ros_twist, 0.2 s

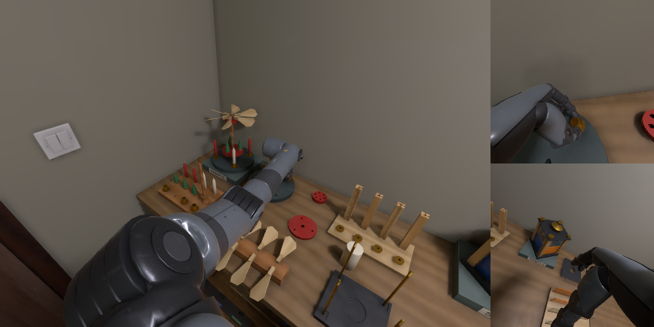R 550 -256 1149, 0 0 -100, 100 0 0, 96, tips 17 -13 122, 29 106 123, 6 107 125, -18 107 121. L 690 561 864, 12 -22 -97, -77 -64 6, 5, tips 17 -31 123, 25 -61 124, 6 -44 65, -13 -41 58. Base. Head 54 36. Camera 102 71 1472, 48 65 -59, 81 -59 0

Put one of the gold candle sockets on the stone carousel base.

right_twist: {linear: {x: 0.000, y: 0.000, z: 0.000}, angular: {x: 0.00, y: 0.00, z: 0.00}}
right_gripper: {position: 0.096}
right_thumb: {thumb_x: 0.000, thumb_y: 0.000, thumb_z: 0.000}
right_index: {index_x: 0.000, index_y: 0.000, index_z: 0.000}
right_middle: {middle_x: 0.000, middle_y: 0.000, middle_z: 0.000}
right_ring: {ring_x: 0.000, ring_y: 0.000, ring_z: 0.000}
left_twist: {linear: {x: 0.000, y: 0.000, z: 0.000}, angular: {x: 0.00, y: 0.00, z: 0.04}}
left_gripper: {position: 0.005}
left_thumb: {thumb_x: -0.005, thumb_y: 0.021, thumb_z: 0.005}
left_index: {index_x: 0.000, index_y: -0.020, index_z: 0.005}
left_middle: {middle_x: 0.000, middle_y: 0.000, middle_z: 0.000}
left_ring: {ring_x: 0.000, ring_y: 0.000, ring_z: 0.000}
cmd_vel: {linear: {x: 0.000, y: 0.000}, angular: {z: 0.00}}
head: {pan: 0.00, tilt: 0.00}
